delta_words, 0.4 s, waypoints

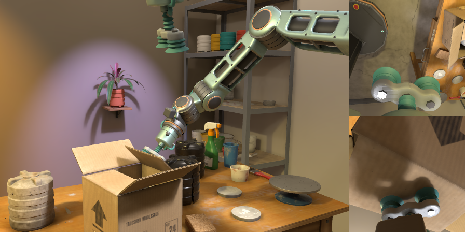R -67 258 907, -54 70 -46, 83 51 -22, 40. L -4 -29 487, 13 96 24, -32 -19 93, 40. Camera 478, 0 14 99, 100 0 0

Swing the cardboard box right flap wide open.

R right 3 up 2 away 1 tipaway 0 L right 1
